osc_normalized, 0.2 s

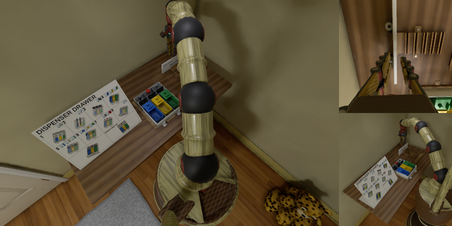R 674 -452 141, -1 1 -100, -100 -4 1, 24. Base. Camera 29 141 861, 36 -32 -88, -66 -75 0

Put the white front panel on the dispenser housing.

[0.012, -0.022, 0.005, 0.001, -0.001, -0.036, 0.63, 0.000, 0.000, 0.000]
